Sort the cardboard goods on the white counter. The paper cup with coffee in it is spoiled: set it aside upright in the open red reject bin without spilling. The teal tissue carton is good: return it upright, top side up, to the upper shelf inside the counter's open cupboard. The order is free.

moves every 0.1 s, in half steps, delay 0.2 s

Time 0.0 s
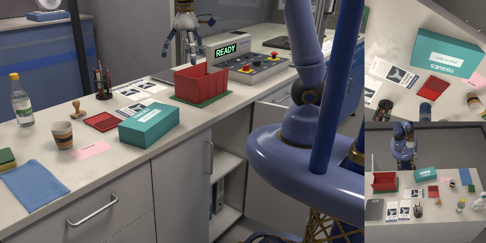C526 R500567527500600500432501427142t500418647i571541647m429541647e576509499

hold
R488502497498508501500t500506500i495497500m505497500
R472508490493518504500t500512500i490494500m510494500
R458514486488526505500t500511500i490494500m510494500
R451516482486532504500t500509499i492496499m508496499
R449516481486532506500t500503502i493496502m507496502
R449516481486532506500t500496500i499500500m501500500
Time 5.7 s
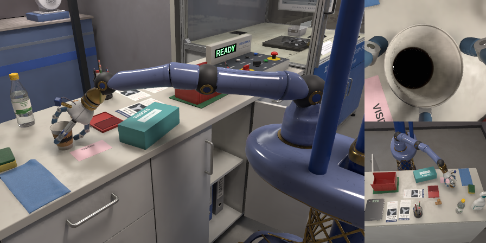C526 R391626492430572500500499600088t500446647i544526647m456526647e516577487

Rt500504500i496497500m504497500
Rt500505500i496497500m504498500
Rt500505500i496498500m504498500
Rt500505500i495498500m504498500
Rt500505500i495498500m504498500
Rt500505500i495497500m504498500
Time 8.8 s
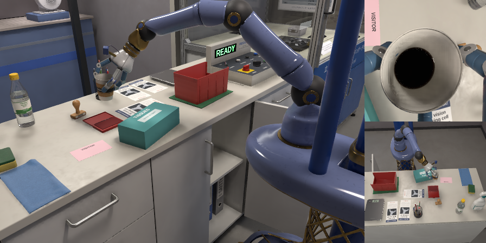C526 R429591528436575480471501596060t500458647i529517646m468518646e543530510

R579488579499486496500
R581494581499484496500
R579498579499484496500
R579500579501486496500e521502535
R581500579501486496500e517506536
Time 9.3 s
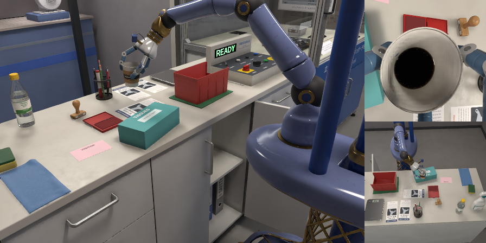C526 R450588548442576471458502591060t500458647i529517646m468518646e553526521

R581500579499486496500
R579502581499486498500
R579502579499486498500i499495499
R581500579499486496500
R580500577499486496500
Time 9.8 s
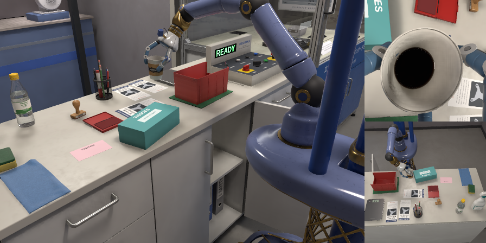C526 R472588569447577464446502584060t500458647i529517646m468518646e558529532

R579502579499484496500
R580502577501484498500
R579500574501486498500
R575500571499488498500
R565502564499488498500
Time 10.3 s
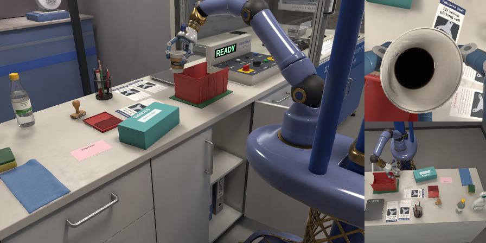C526 R491588588454578458436504577060t500458647i530517646m468518646e562536544

R549502547501492498500
R533500530501494498500
R515500513i499494499
R505502505
hold
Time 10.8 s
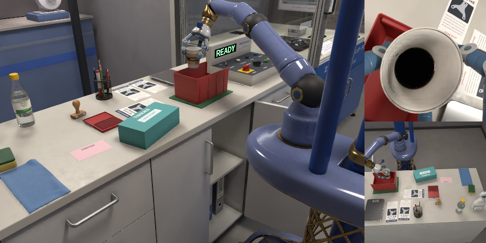C526 R508588603460579454429505570060t500458647i530517646m468518646e566552559

hold
R508514509
R516532517
R521552521
R519568520
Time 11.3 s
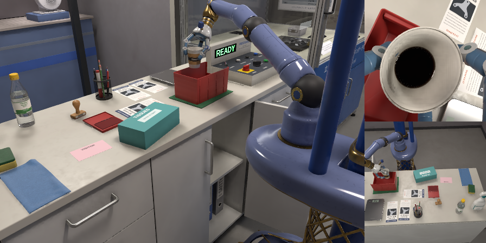C526 R508590604460579454429505570060t500458647i530517646m468518646e566553560

R513580512
R505584505
R500578500
R500568500
R500552500
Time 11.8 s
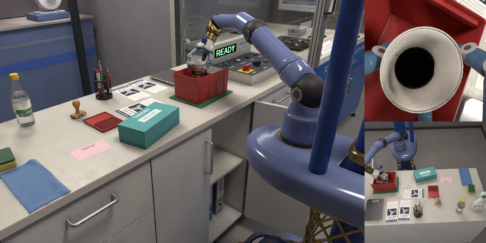C526 R512608608460579453429506570060t500458647i530517646m468518646e567556562

R500540500
R501528498
R501520498
R500510500e492504498
hold
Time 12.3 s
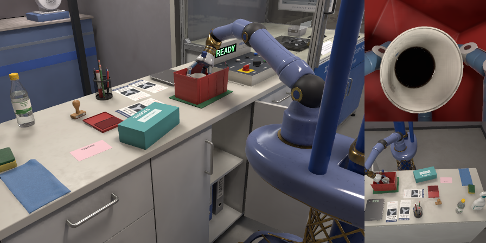C526 R512623608460579454429505570060t500458647i530517646m468518646e566559562

hold
hold
hold
hold
R500500500
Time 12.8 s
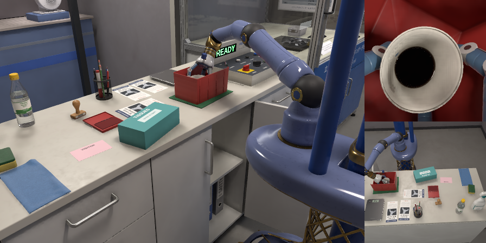C526 R512624608460579454429505570060t500458647i530517646m468518646e566559562

R500504500
R500508500
R502508501
R502498501
Rt500511498m504492499
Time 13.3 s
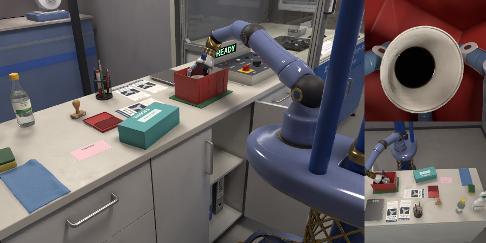C526 R512625608460579454429505570059t500458646i531516646m469517645e565560562

Rt500512497i498498499
hold
R500498500t500509498i498500500m507491497
hold
Rt500504499i499500500m505495498
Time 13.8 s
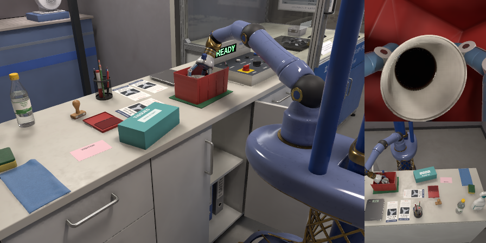C526 R512624608460579454429505570057t500461646i531514645m468518646e566559562

Rt500501500i500499500m501499500
Rt500499500i501500500m499500500
Rt500498500i502500500m499500500
Rt500498500i503501500m498500500
Rt500498500i503502500m498501500
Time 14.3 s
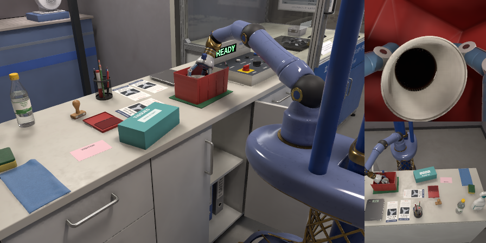C526 R512624608460579454429505570059t500459646i531514646m467519647e566559562

Rt500492500i509507500m491505500
Rt500486500i513510500m487507500
Ri513510501m488507500
Rm493504500
Rt500499500i504504500
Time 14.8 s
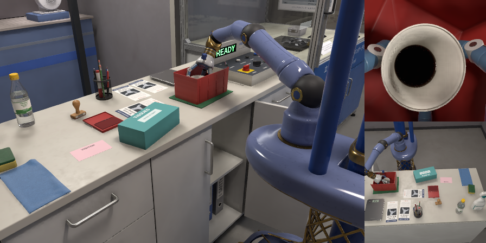C526 R512624608460579454429505570078t500451646i539520646m459523647e566559562

hold
R501500498t500497501i504503500m496503500
R503498497
R503496497m497502500
hold
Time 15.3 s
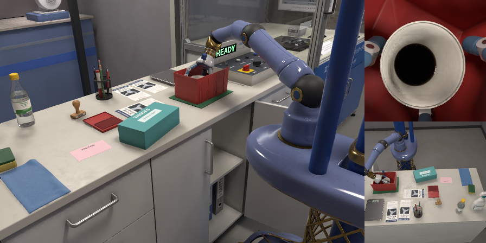C526 R512624608460579454429505570098t500443647i549528647m451528647e566559562

hold
R505480505
R511456513
R513436518
R514424516
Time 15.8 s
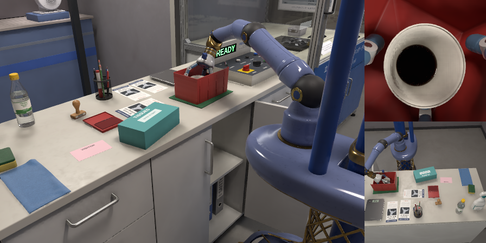C526 R513621608460579454429505570102t500441647i551529647m449529647e567558562

R514410508
R513404498
R514410487
R519420478500498500500t500498500i502501500m498501500
R531446463502486499500t500493500i507504500m493504500
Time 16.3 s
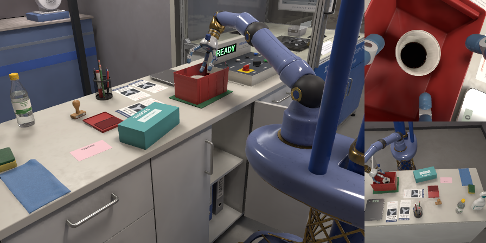C526 R517601611460580454429505571102t500441647i551529647m449529647e569558563

R542472448508474494500t500487500i511507500m489507500
R549490437510468493500t500484500i514509500m486508500
R556500427511466491500t500483499i514508499m486508499
R561504424511466491500t500490499
R559504423511466491500t500496500m495503500
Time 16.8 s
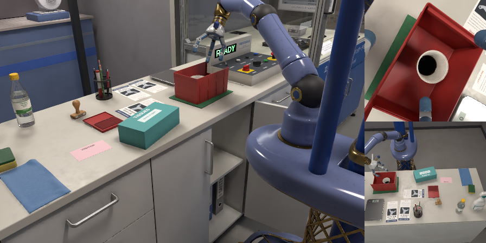C526 R526589600469583453419504559126t500428647i561536647m439536647e572539552

R559504425511466491500t500499500i502501500
R559504425512464489500
R559504425512464489500
R559504425511466491500
R561504424511466491500
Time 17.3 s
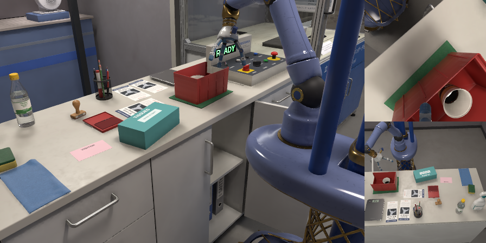C526 R545590577492590457404505529142t500418646i571541646m429541647e580517528

R561504424512466489500
R559504425511466491500
R559504423509464490500
R559504423509464490500
R556504429511468491500
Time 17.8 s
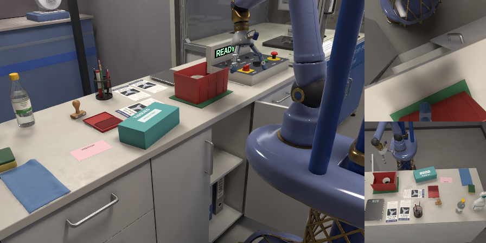C526 R562592557510594468401510499142t500418646i571541646m429541647e591507506

R545502444509474492500
R532502459506482493500
R516502480501490496500
R506500493
hold
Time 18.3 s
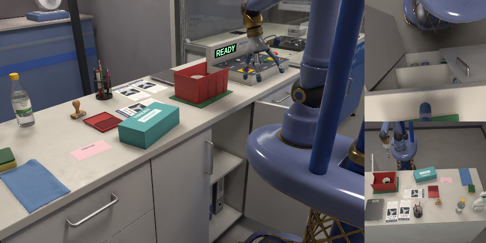C526 R574593542522595479404517478142t500418646i571541646m429541647e601506490

hold
hold
R500508500e504508501
R500522500e504522501
R500534500e500536500
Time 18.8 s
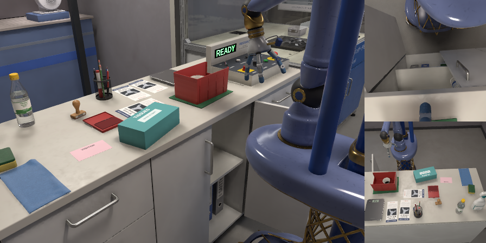C526 R575593542523595479404517477142t500418646i571541646m429541647e601506491

R500546500e498542499
R500552500e498542501
R500548500e499542502
R500544500e500542500
R500542500e500542500
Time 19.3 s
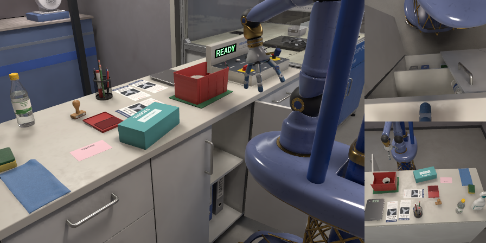C526 R575603542523595478404517476142t500418646i571541646m429541647e601515491

R500542500e500542500
R499540502e502542499
R500540500e502542499
R500536500e501542496
R500526500e504540495
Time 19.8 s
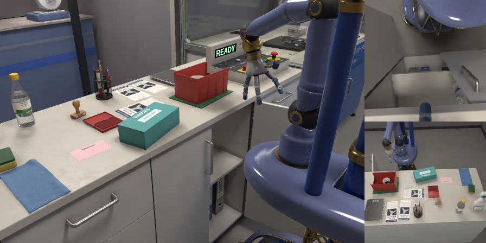C526 R575616542523595479404517476142t500418646i571541646m429541647e601529491

R500512500e503524497
hold
hold
hold
hold
